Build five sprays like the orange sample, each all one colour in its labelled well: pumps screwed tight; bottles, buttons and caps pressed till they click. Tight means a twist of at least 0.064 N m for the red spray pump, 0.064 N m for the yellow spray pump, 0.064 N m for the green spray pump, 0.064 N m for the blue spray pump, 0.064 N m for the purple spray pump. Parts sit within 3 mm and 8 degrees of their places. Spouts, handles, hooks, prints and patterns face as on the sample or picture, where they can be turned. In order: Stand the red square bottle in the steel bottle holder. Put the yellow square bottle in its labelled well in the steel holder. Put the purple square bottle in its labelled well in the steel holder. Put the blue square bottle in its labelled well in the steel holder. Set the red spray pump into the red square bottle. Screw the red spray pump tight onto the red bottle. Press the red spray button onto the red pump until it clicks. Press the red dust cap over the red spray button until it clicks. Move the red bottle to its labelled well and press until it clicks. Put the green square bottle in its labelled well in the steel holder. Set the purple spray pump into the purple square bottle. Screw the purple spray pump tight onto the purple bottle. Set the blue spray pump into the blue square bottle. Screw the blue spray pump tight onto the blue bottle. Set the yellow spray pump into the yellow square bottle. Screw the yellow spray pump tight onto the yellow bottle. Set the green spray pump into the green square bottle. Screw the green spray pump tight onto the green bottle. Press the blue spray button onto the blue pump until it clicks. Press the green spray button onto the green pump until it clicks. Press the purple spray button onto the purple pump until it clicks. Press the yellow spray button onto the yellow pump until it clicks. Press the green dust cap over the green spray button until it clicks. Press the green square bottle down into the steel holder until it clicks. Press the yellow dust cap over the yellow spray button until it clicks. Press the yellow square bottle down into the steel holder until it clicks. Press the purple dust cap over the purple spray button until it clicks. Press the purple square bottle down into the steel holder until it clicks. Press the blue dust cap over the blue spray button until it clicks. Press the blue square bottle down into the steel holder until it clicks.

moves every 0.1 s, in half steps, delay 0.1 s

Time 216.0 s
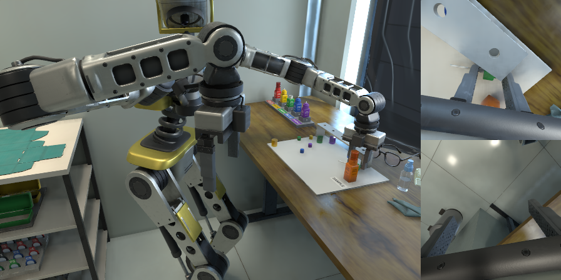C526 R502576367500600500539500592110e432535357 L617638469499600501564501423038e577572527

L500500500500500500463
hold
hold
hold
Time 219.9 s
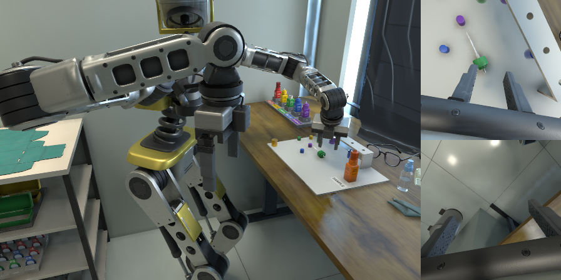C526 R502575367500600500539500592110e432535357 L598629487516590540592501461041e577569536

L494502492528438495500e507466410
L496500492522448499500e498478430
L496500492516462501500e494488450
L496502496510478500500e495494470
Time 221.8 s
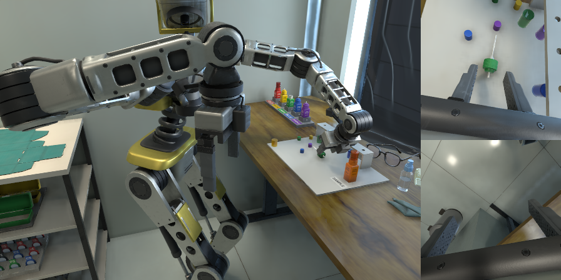C526 R502576367500600500539500592110e432535357 L597635489489577563598500517041e579562515

L497532522500502500500
L500518512
hold
L500506502500500500460
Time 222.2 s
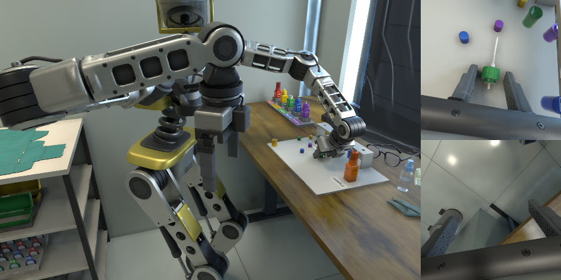C526 R502575367500600500539500592110e432535357 L596641493490577563599500517041e579564518

hold
L500506502
hold
hold
hold
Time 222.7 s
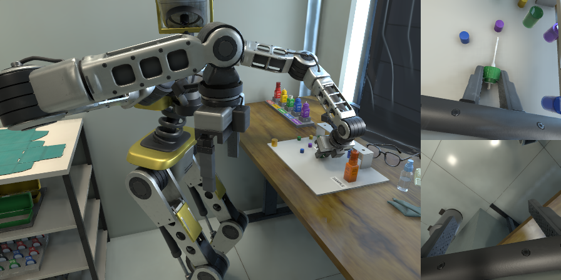C526 R502576367500600500539500592110e432535357 L596641493489577563599500517024e578564518

L500482506
L500458514496496500500
L499444540484488497500
L496448570472482495500
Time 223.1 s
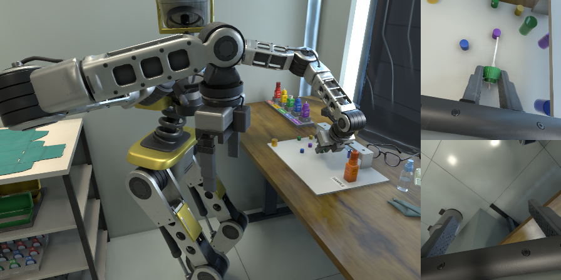C526 R502576367500600500539500592110e432535357 L595635496489579561598500519024e579562521

L495452594462476491500
L497456604458472489500e452454679
L497458608458472487500
L497460610458472485500
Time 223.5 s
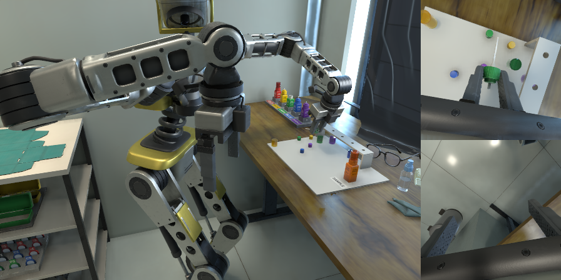C526 R502576367500600500539500592110e432535357 L595625516487593534593500536024e575552555

L498460614461472481500
L500460614463470479500
L500458614463470477500
L502458614463472473500
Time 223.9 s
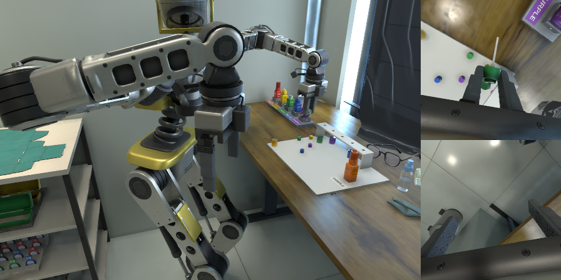C526 R502576367500600500539500592110e432535357 L594616540498600502583500555024e549549587

L502460616465472471500
L504462618467470471500e361522534
L506468620467470469500
L504478622467470465500
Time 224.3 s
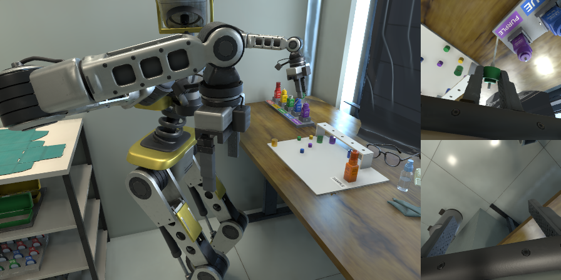C526 R502576367500600500539500592110e432535357 L595607565523595478569500572024e517551599

L504484626471468463500
L506490626473470461500e426550488
L506496618477472463500
L505502604481474465500
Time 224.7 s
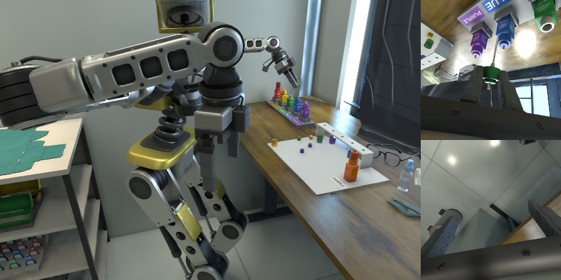C526 R502576367500600500539500592110e432535357 L596604593554577467552501586024e496559599

L503502582487480474500
L502502558493486482500
L501500530496492490500
L500500510
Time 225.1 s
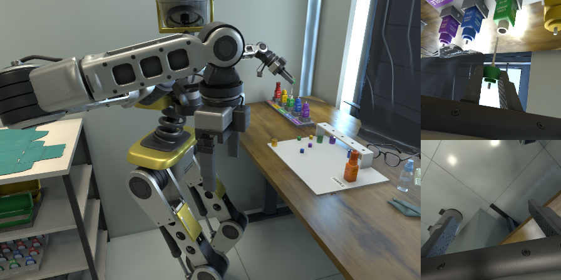C526 R502576367500600500539500592110e432535357 L596604609571563469540500592024e492568596

hold
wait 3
L500498498
hold
hold
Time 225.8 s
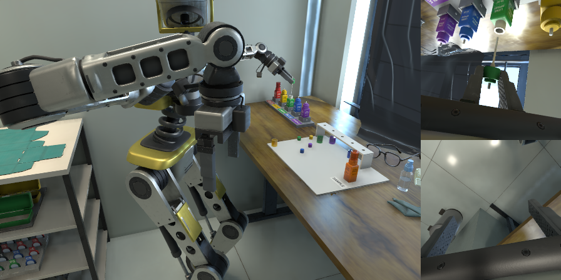C526 R502576367500600500539500592110e432535357 L596604609572563469539500592024e491569596

hold
L500516500
L500536502
L500546502500500498500
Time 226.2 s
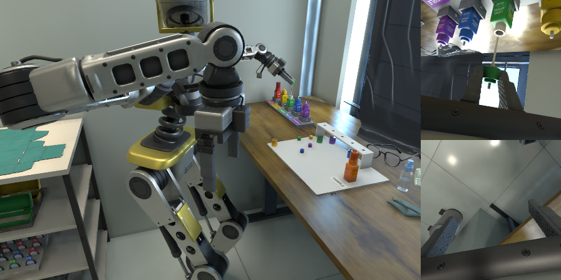C526 R502576367500600500539500592110e432535357 L596606609571563469539500592024e491570596

L500548500
L500544500
L500536500
L500520500
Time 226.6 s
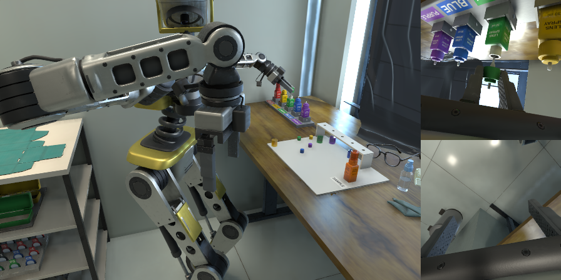C526 R502576367500600500539500592110e432535357 L596616609572562469539500592024e492574594

L498506500
hold
L500500500
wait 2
L502502500
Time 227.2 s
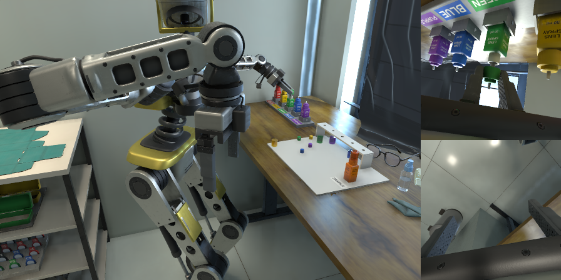C526 R502576367500600500539500592110e432535357 L596618609572562469539500592024e492575594

L502504500
L500506500
L500508500
L500508502
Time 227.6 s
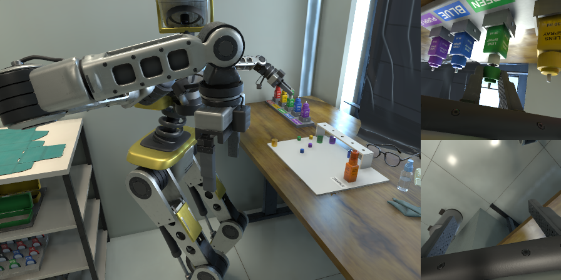C526 R502576367500600500539500592110e432535357 L596619609572562469539500592024e493575594

L500508502
L500508500
hold
L498506500
hold
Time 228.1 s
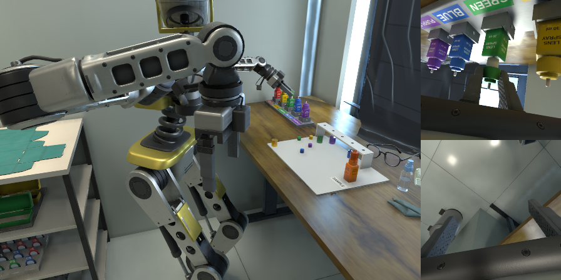C526 R502576367500600500539500592110e432535357 L597620609572562469539500592024e493576594

hold
L500500500
L500496500
L500494498
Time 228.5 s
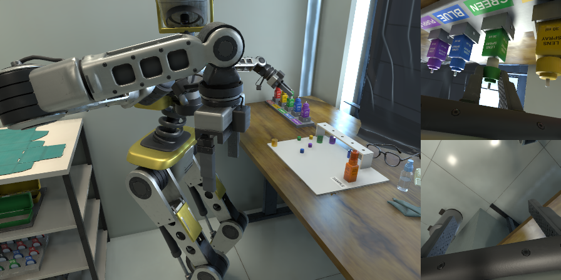C526 R502576367500600500539500592110e432535357 L596620609572562469539500592024e493576594

L498496498
L498500500
L498504500
L500508500
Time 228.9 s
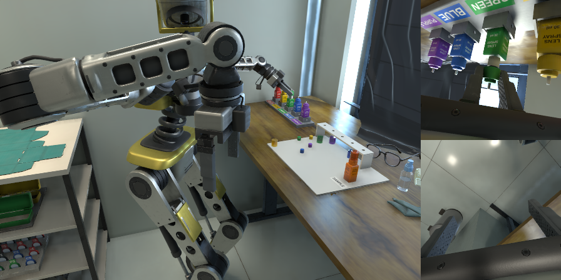C526 R502576367500600500539500592110e432535357 L596619609572562469539500592024e493575594

L500510500
hold
hold
hold
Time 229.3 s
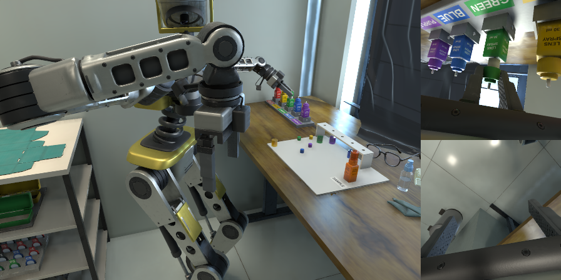C526 R502576367500600500539500592110e432535357 L596620609572562469539499592024e493576593

L500502500
L500496500
hold
L500496500
L500500500
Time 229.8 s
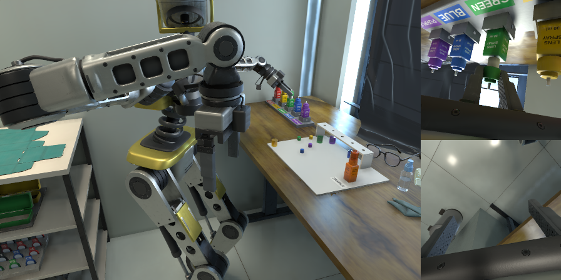C526 R502576367500600500539500592110e432535357 L596619609572562469539500592024e493576594

L500504500
L500508500
L500508502
L500508500
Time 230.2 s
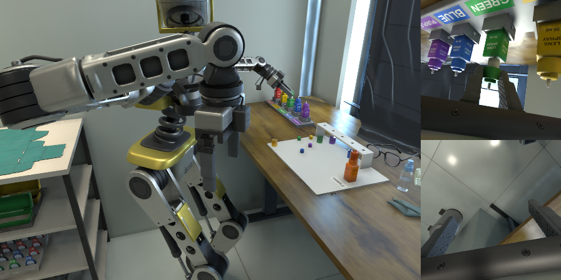C526 R502576367500600500539500592110e432535357 L596620609572562469539500592024e493576593

hold
L498508500
hold
hold
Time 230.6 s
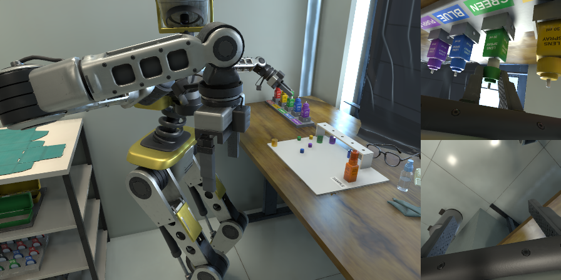C526 R502576367500600500539500592110e432535357 L596620609573562469539499592024e493576593

L498502500
L498498500
L500496500
L500496500
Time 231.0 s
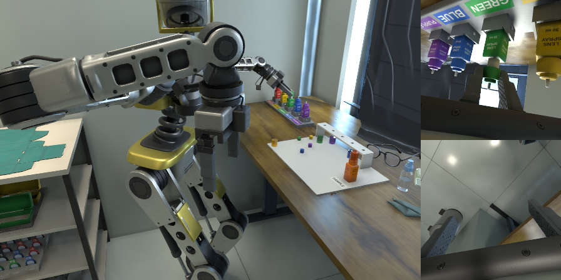C526 R502576367500600500539500592110e432535357 L596620609572562469539500592024e493576593

hold
L500504502
L500508502
L500510500
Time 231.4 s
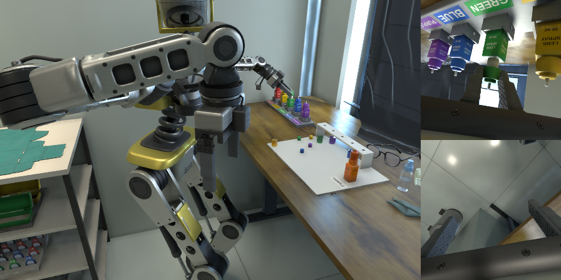C526 R502576367500600500539500592110e432535357 L596620609572562469539500592024e493576594

hold
hold
hold
L498502500
L498498500
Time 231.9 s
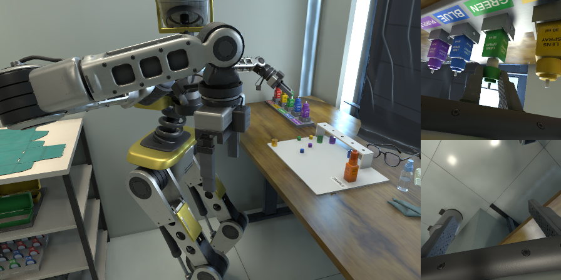C526 R502576367500600500539500592110e432535357 L596620609573561469539500592024e493576593

L500496500
hold
hold
L500504500
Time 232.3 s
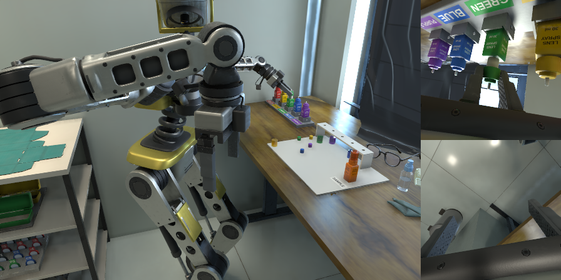C526 R502576367500600500539500592110e432535357 L596619609572562469539500592024e493576594

L500508500
L500510500
hold
hold
